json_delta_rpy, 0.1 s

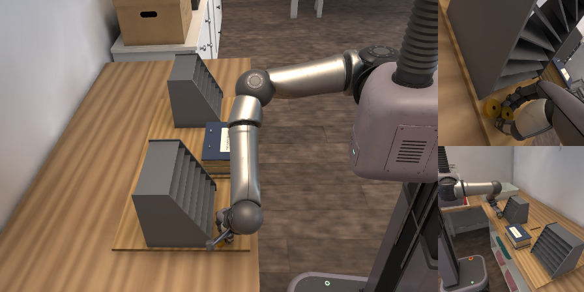R 403 68 784, 0 0 -100, 50 -87 1, 18, tips 13 24 104, 20 53 105, 5 55 105, -8 34 49. Base. Camera 291 634 1561, 15 -76 -64, -99 -15 -6

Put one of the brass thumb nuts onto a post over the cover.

{"arm": {"position": {"x": 0.0, "y": 0.0, "z": 6.5}, "grip": 0.04}}
